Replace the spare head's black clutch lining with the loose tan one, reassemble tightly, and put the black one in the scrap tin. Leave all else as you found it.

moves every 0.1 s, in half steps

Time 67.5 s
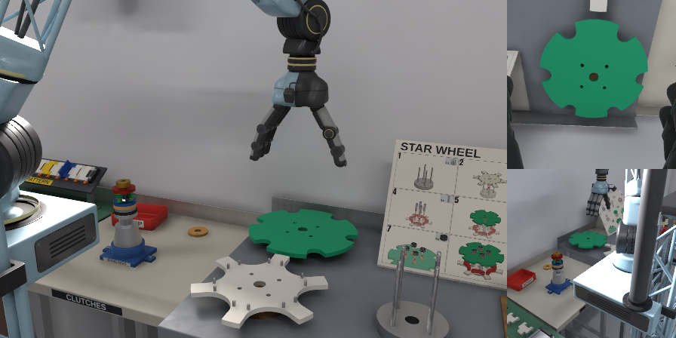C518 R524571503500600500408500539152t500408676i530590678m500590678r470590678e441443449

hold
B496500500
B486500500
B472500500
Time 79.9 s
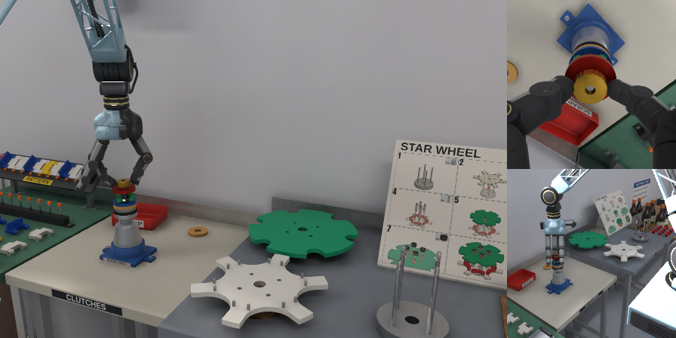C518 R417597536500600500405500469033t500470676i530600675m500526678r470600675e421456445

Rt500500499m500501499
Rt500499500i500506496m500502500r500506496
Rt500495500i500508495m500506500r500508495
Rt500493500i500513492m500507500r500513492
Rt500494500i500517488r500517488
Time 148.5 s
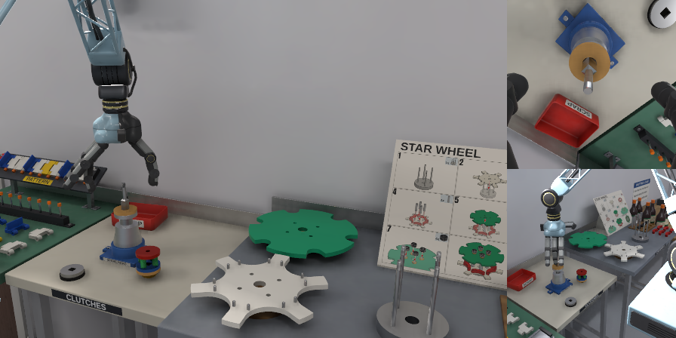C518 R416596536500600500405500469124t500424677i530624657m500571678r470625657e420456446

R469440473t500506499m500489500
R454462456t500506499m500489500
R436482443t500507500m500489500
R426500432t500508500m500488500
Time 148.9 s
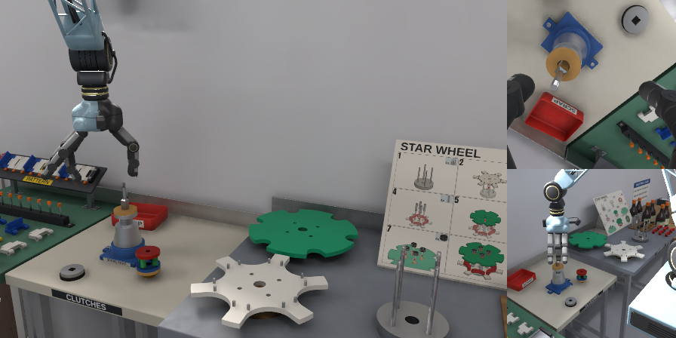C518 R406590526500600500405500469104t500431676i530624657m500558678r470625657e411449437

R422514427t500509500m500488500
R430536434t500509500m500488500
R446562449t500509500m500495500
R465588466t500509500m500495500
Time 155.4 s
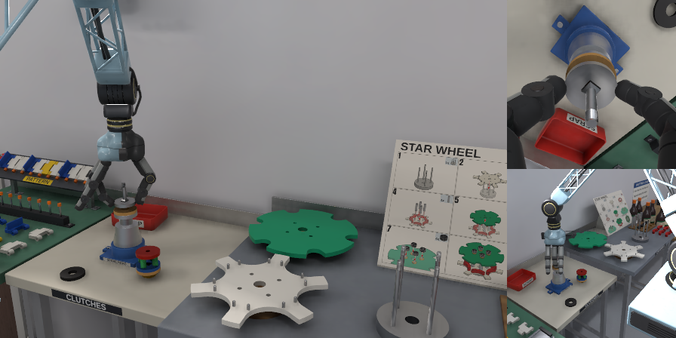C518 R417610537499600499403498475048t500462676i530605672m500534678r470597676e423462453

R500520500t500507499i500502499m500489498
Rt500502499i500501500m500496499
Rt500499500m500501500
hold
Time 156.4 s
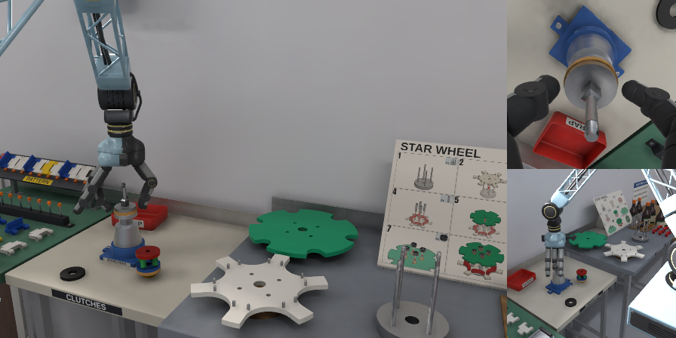C518 R417613537499600499403498475065t500455676i530612667m500543678r470608669e424464454

Ri500512490m500501500r500516489
R500490500t500498500m500502500r500512491
R500476500i500508493r500507494
R499452498502500499500r500505496
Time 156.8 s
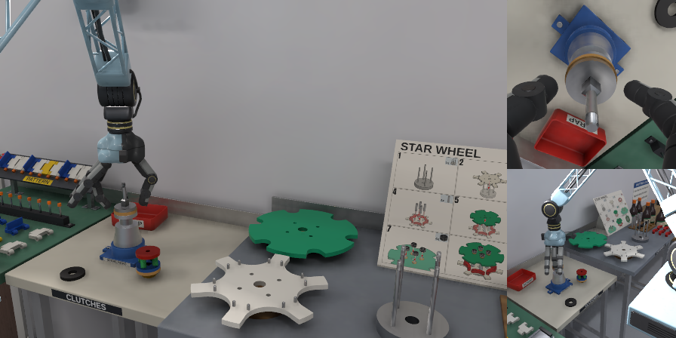C518 R417610537499600499403498475068t500453676i530622659m500544678r470622659e423463453

R499434498t500499500i500503498
R501428497501500497500
R505438493
R516460479
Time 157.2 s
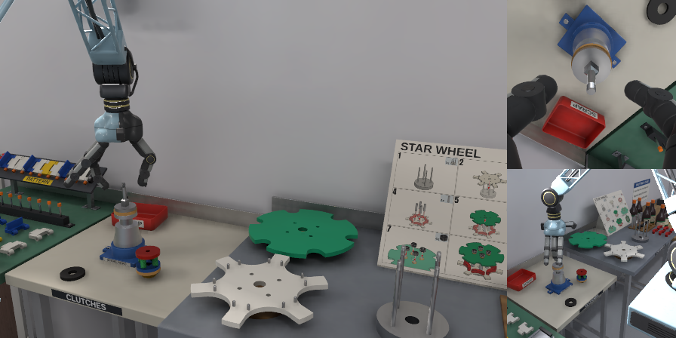C518 R418597536500600500403500475068t500453676i530625657m500545678r470625657e419456446

R529482459500498500500
R543500438
R551514428500496500500
R550538430500496500500
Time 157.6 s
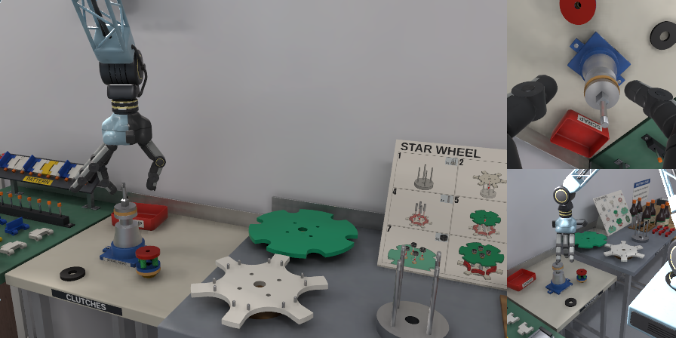C518 R425597525500600500403500474068t500453676i530625657m500545678r470625657e420452437

R542564441498496501500
R531584454498496501500
R528594462
R522590467500496500500
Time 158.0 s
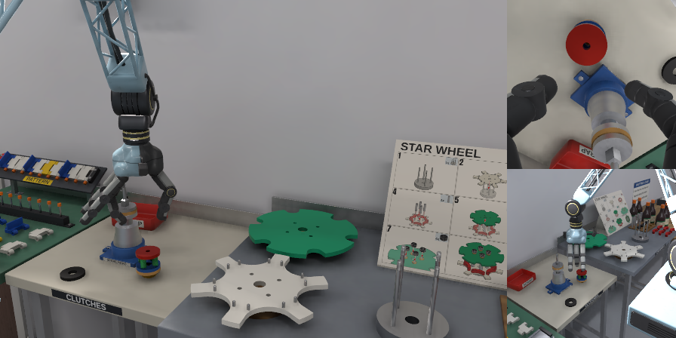C518 R433615514500600500404499471069t500453676i530625657m500545678r470625657e427457438

R519582471
R515560477e525526519
R508538485e517518512
R505518493e507508505
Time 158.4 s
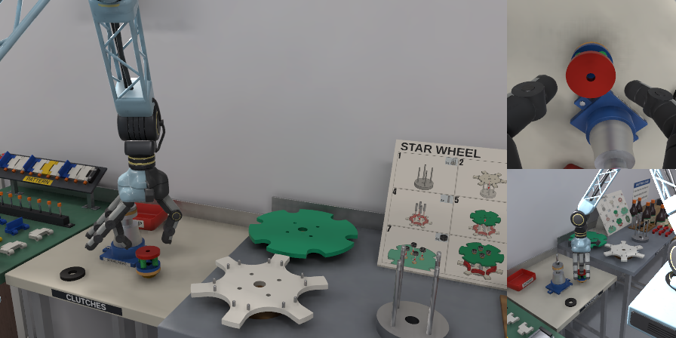C518 R436626510499600500405499470069t500453676i530625657m500545678r470625657e433463442

Re502502504
hold
hold
hold
R498508501
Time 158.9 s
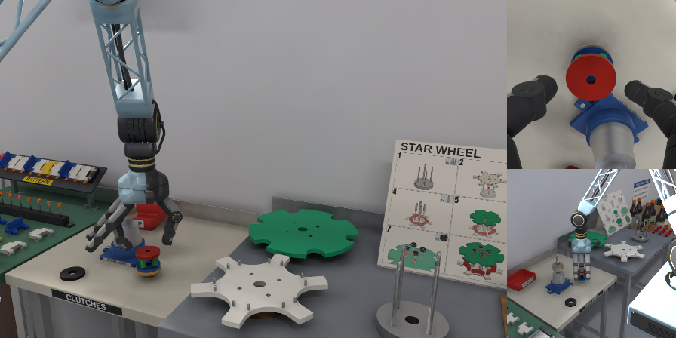C518 R436626510500600500405500470069t500453676i530625657m500545678r470625657e433463443

R496518502499498503500
R498536501
R500550500499500503500
R499558498
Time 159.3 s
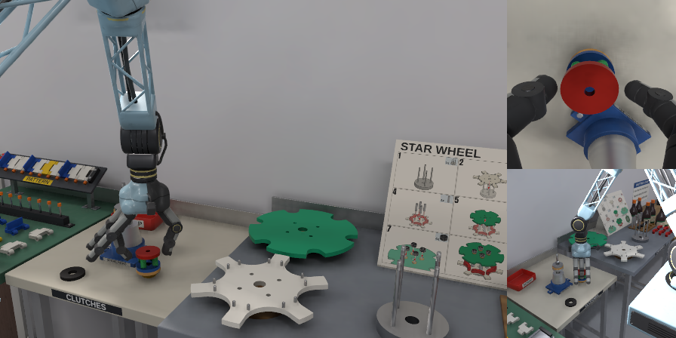C518 R436633510498600499405498469069t500453676i530625657m500545678r470625657e436467446

R498556501
R500544500
R500528500t500502500m500498500
R502512499t500505500m500495500
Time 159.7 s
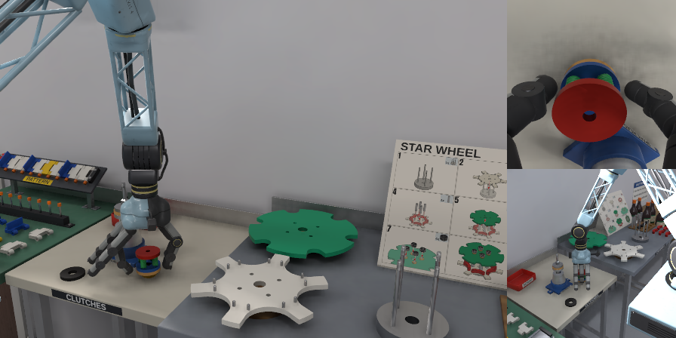C518 R436642510498600499405497470068t500453676i530625657m500545678r470625657e438473452

Rt500509500m500491500
Rt500511500m500489500
Rt500503500m500495500
Rt500507499i500496503m500489498r500496503
Rt500511497i500493506m500481495r500493506
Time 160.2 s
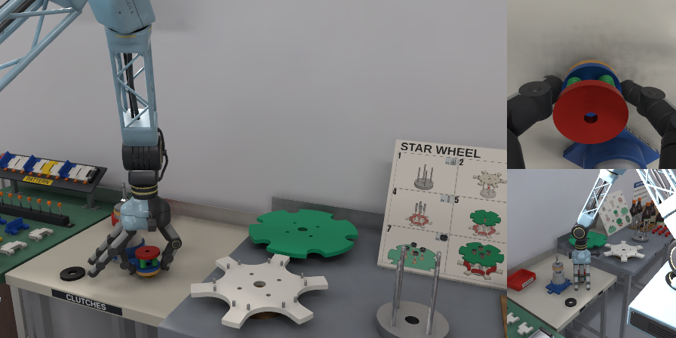C518 R436643510498600499405498470054t500460676i530625657m500537678r470625657e438473453

Rt500513497i500493506m500480494r500492507
Rt500515497i500492506m500479495r500492506
Ri500492506r500492506
Ri500492506r500492506
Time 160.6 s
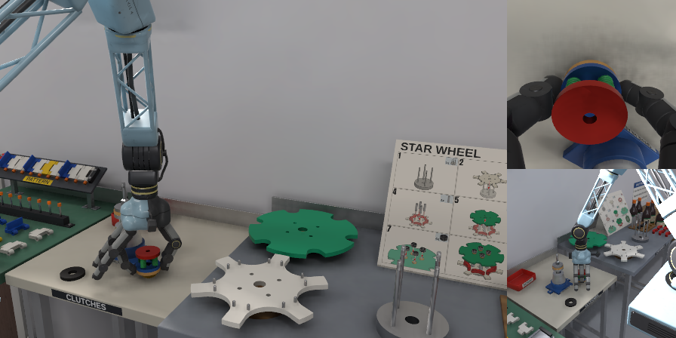C518 R436643510498600499405498470051t500461676i530616664m500535678r470615665e438473453

R500494500i500492505r500492505
R500486500501500497500i500492505m500479494r500492505
R498472501i500493505r500496502
R496456504501500497500i500492504r500495503
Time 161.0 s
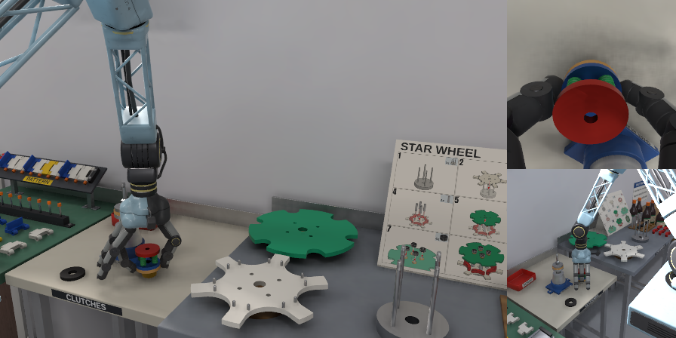C518 R436640510499600500405499469051t500461676i530606671m500536678r470605672e436471452

R493440508501500497500i500495503r500495503
R491424513i500500499
R485412519i500498501
R486402521
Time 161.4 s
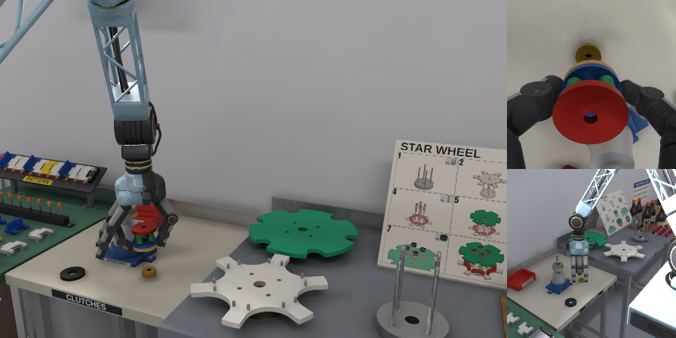C518 R434626513500600500405500469051t500461676i530602673m500536678r470601674e431463445

R485398523
R485396523
R484398526
R484402526
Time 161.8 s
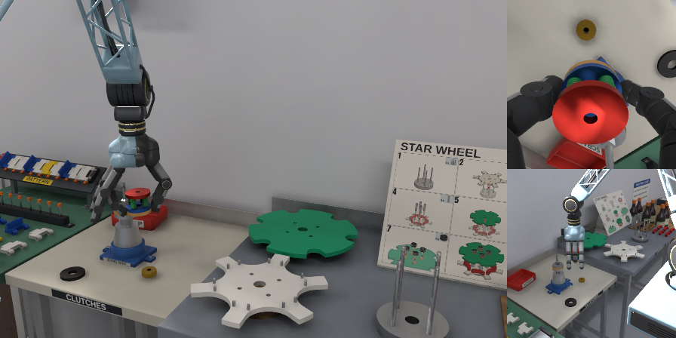C518 R431608517501600500405501469051t500461676i530599675m500536678r470600674e424454436

R478414531
R471436541
R464460554
R459480565
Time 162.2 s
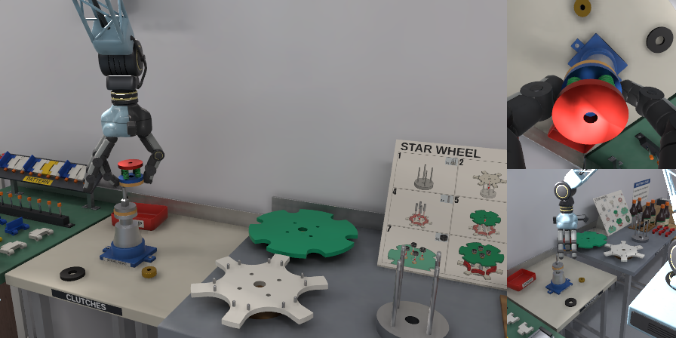C518 R425591525500600500405500469051t500461676i530598675m500536678r470600674e418450434

R458494563
R465504551
R478512531
R490516516
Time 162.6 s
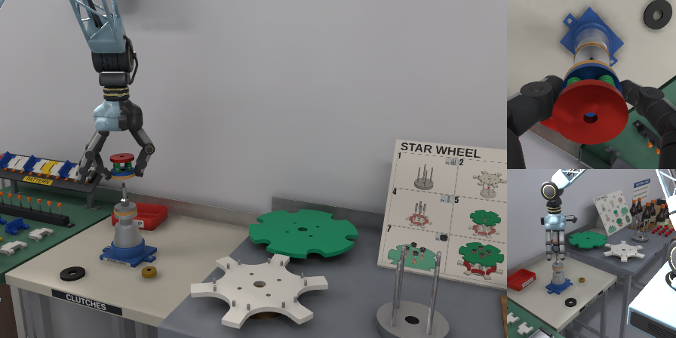C518 R418592536500600499405500469051t500461676i530598675m500536678r470600674e418454442

R496514506
hold
hold
hold
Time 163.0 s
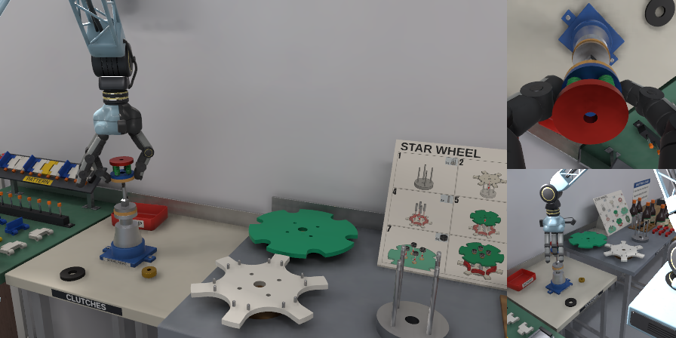C518 R417594537500600500405500469051t500461676i530598675m500536678r470600674e419455444

hold
R500510500498500501500
R498522501496500502500
R500538500
